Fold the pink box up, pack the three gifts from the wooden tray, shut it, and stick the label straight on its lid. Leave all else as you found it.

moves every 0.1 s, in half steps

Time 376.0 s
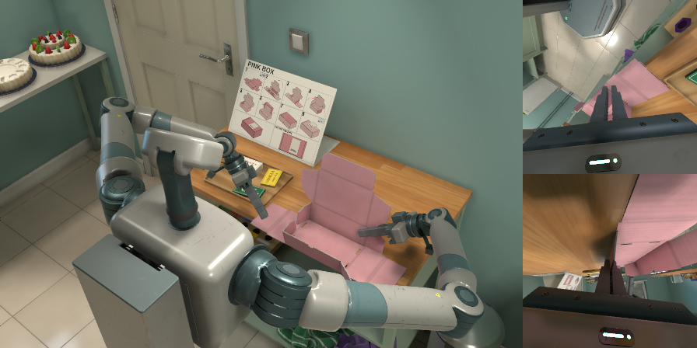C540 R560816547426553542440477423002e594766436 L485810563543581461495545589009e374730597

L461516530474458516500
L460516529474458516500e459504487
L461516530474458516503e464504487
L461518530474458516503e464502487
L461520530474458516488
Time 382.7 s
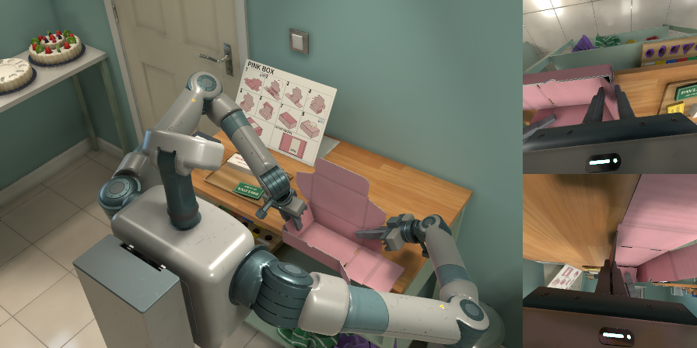C540 R558815545432553550439495421002e594768428 L509815557522594527421501562025e443709591

hold
L492496501
hold
hold
hold
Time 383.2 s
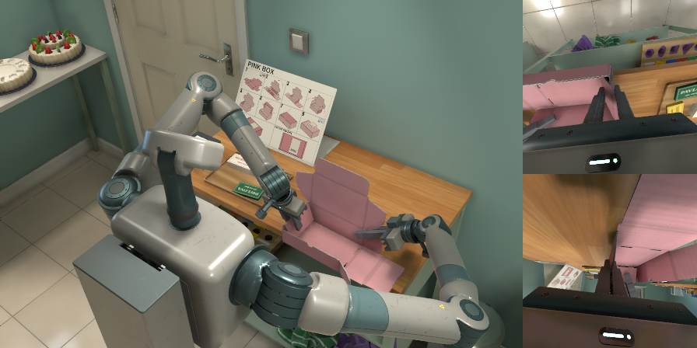C540 R558815545432553550439495421002e594768428 L509815557522594527421501562023e443709591

hold
L492498501501500502490
L492502501
L494504501
L494504501
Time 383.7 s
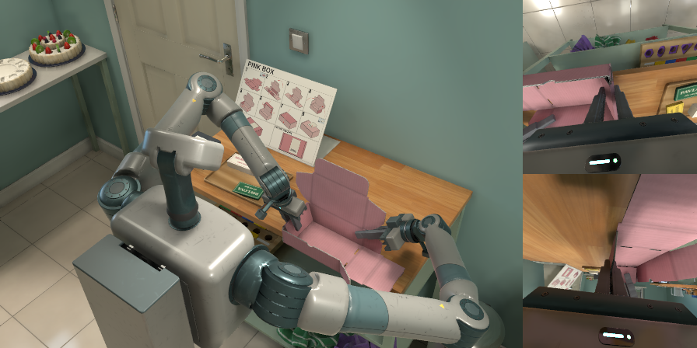C540 R558815545432554550439495421002e594767428 L509815557521594527421500562021e444709591

L494504501
hold
L494500501498500501490
hold
hold
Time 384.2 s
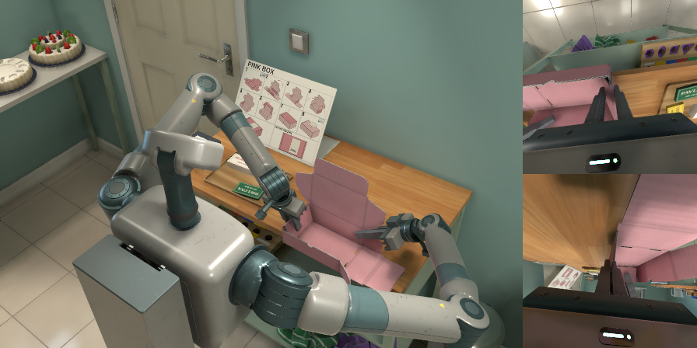C540 R558815545432554549439495421002e595767428 L509816557522594527421501562020e443710591

hold
hold
hold
hold
hold
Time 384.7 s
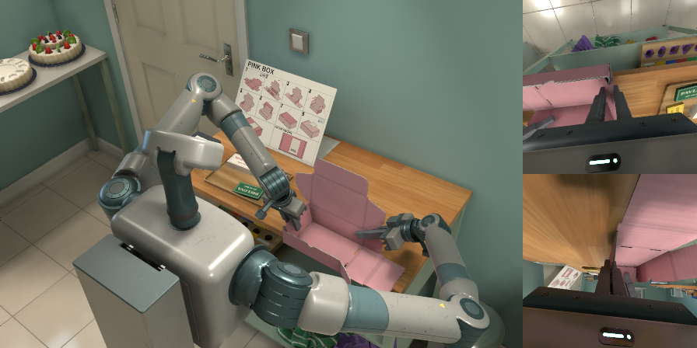C540 R558815545432554549439495421002e595767428 L509816557522594527421501561018e443710591

L496496500
L496494500
L496492500
L496490500500500500490
hold
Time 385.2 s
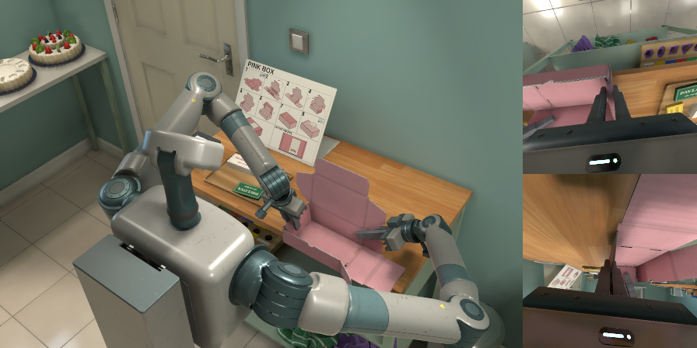C540 R558815545432553550439495421002e594767428 L509815557521594527421500561015e443709591

L495494498500500500492
L496496500500500500492
L496496500500500500492
L497496499
L497496499500500500494
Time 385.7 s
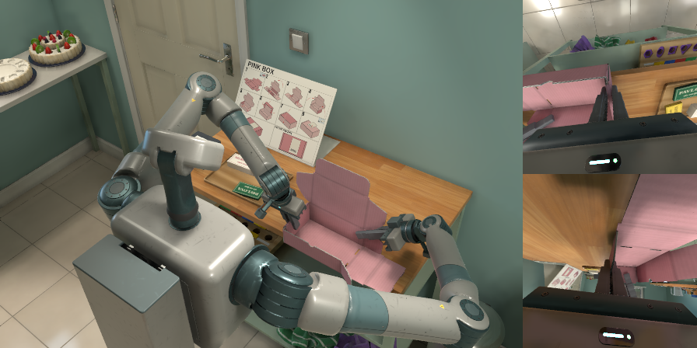C540 R558815545432553550439495421002e594767428 L508815557521594527421500561010e443709591

L499496498500500500494
L499496498500500500495
L499496498499500498495
L499496498499500498495
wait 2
L497506499
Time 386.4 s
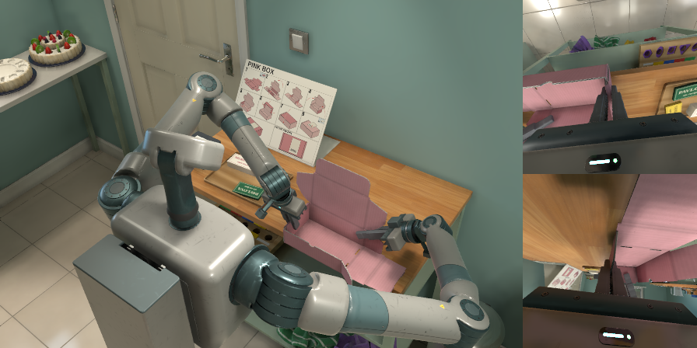C540 R558815545432553550439495421002e594767428 L508815557520594528421499561009e444709591

L497516499e499512503
L497526499
L497532499
L497536499
L497542499
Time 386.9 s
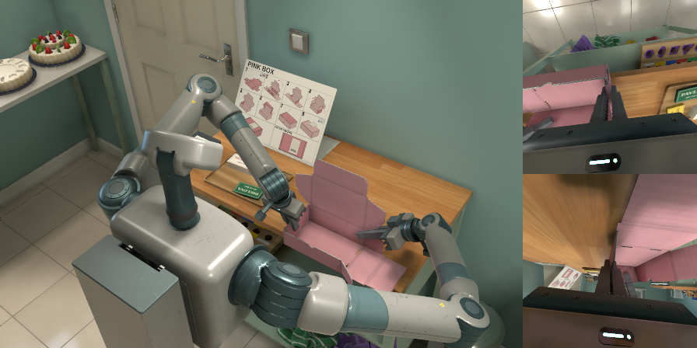C540 R558815545433555549439496421002e595766428 L508817557522594527421500562009e443711591

L497552499
L497556499
L497548499
hold
hold
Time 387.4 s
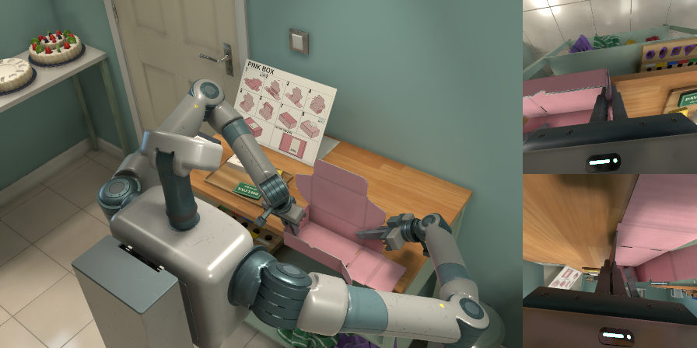C540 R558815545433555549439495421002e595767428 L508822557522593528421500561009e445715591

hold
hold
hold
L497510497
R501502502502502499519 L497502497
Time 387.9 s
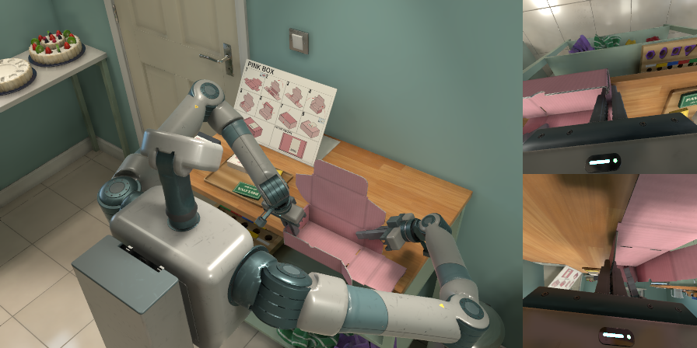C540 R558815545433555549439495421002e595767428 L508822557522594528421500561008e445715591

L497500497
R498500501 Le500494500
hold
R501494493
R531492471496500491500 L497500499
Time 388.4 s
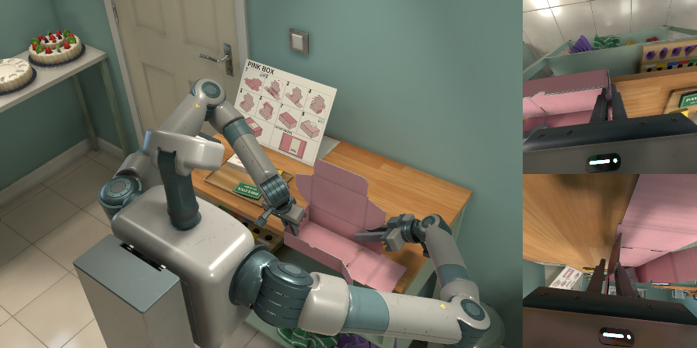C540 R559816545433555550438496422021e595767427 L508822557521594528421500561008e445715591

R565488445490498483500
R595484423486498473500e524440455
R607482416483500472489e525432452
R597490438479510481500e519446474 L497500499
R580498467473520492486
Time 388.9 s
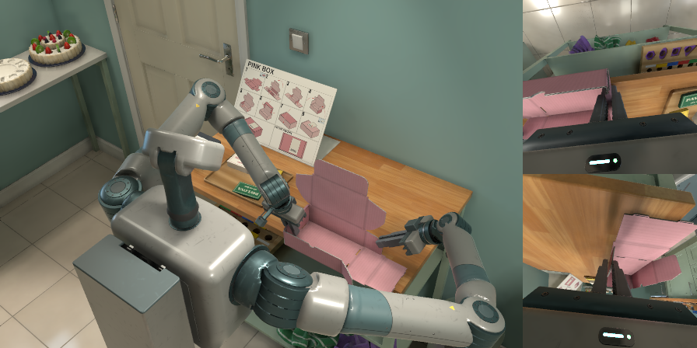C540 R575814533442567546437498422010e598757419 L508822557521594528421500561008e445714591

R552508499469530505500
R531512517468534512495
R507512525468536516500
R488512527469536518500
R471510528469536518500
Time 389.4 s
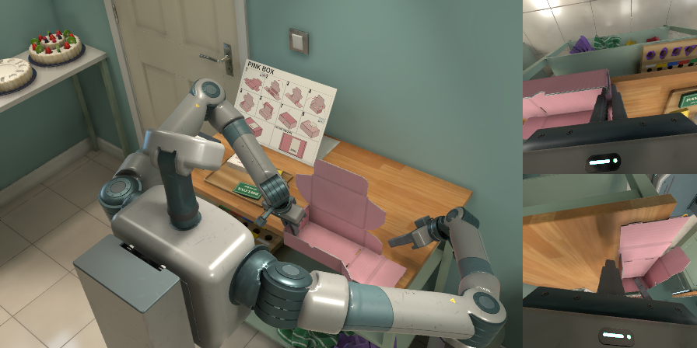C540 R581816535446573543423479439000e599755423 L508822557521594527421500561008e445714591

R464508527470538517500
R464504512470538517500
R469502494471538519500
R474500476472538521500e505486487
R477498468472538521500
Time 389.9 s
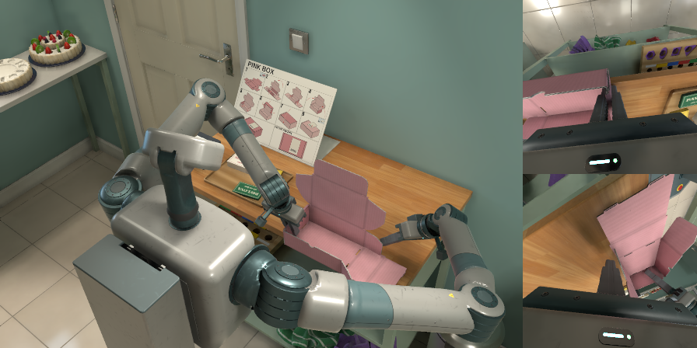C540 R575817536447574541415459466000e599754425 L508822557521594527421500561008e445714591

R476496469474540520500
R471496469476540519500
R466496473478542519500
R465496474479542518500
R463496479479542518500
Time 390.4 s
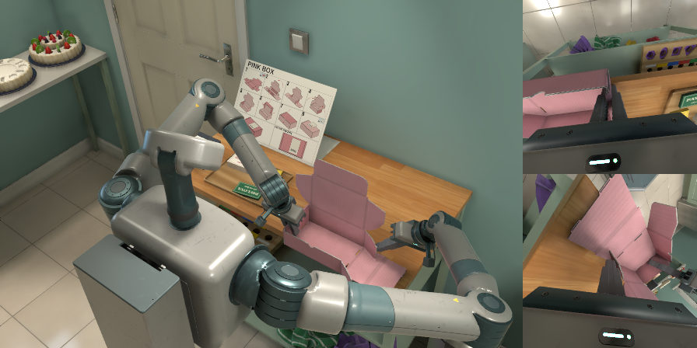C540 R571817531450575544416445497000e600751418 L508822557522594527421500562008e444714591

R460496483479542518500
R457496491479544518500
R456496495479544518500
R456496500479544516500
R456496504480544513500
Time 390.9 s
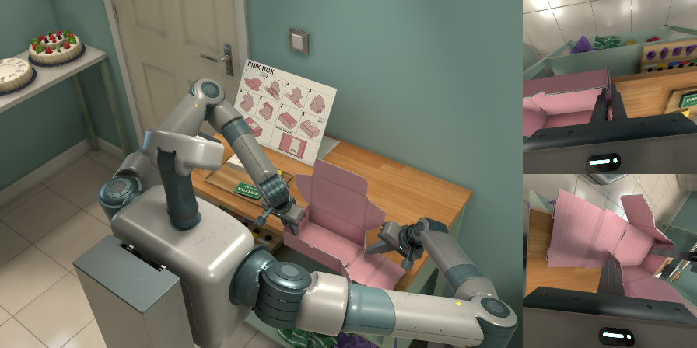C540 R563817529454575547427438529000e601749414 L508822557522594527421500562008e444714591

R451496513483542505500e505482522
R447498523488538499500e505484535
R443498540496534486500
R446498556503528477500
R459496575507522475500
